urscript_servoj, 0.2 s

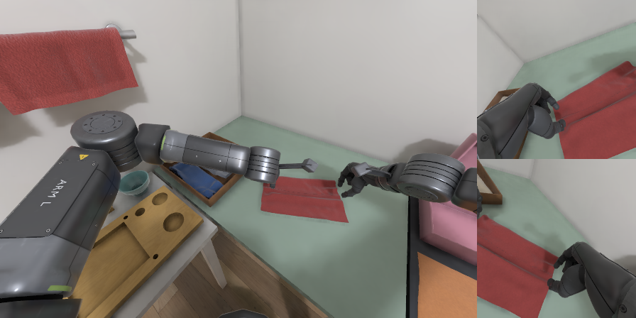R joints 118 61 -115 114 62 -49 66, 545 -233 840, 4 15 -99, 100 5 5, 13, tips 15 27 125, 15 67 126, 6 43 74, -10 41 66, -22 39 60. L joints 109 20 -104 106 52 -73 102, 544 -13 841, 9 -14 -99, -100 -5 -8, 13, tips 15 -27 124, 15 -66 125, 7 -43 74, -10 -41 66, -21 -39 60. Torso joints 174. Base. Head 12 32. Camera 172 16 1261, 73 17 -66, 20 -98 -4
servoj([2.0551, 1.0581, -2.0025, 1.9933, 1.0815, -0.8547, 1.1550]) # right
rq_move(221) # right
set_thumb([0.015, 0.027, 0.125]) # right
set_index([0.015, 0.067, 0.126]) # right
set_middle([0.006, 0.043, 0.074]) # right
set_ring([-0.010, 0.041, 0.066]) # right
set_little([-0.022, 0.039, 0.060]) # right
servoj([1.9030, 0.3519, -1.8083, 1.8548, 0.8996, -1.2681, 1.7775]) # left
rq_move(221) # left
set_thumb([0.015, -0.027, 0.124]) # left
set_index([0.015, -0.066, 0.125]) # left
set_middle([0.007, -0.043, 0.074]) # left
set_ring([-0.010, -0.041, 0.066]) # left
set_little([-0.021, -0.039, 0.060]) # left
set_torso([0.174])
set_base([0.000, 0.000, 0.0000])
set_head([0.2021, 0.5502])

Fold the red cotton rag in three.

servoj([2.0658, 1.1056, -2.0118, 2.0624, 1.0763, -0.8772, 1.1574]) # right
set_index([0.015, 0.066, 0.125]) # right
servoj([1.9122, 0.3829, -1.8140, 1.9424, 0.9127, -1.3004, 1.8284]) # left
rq_move(222) # left
set_middle([0.007, -0.044, 0.074]) # left
set_little([-0.021, -0.039, 0.059]) # left
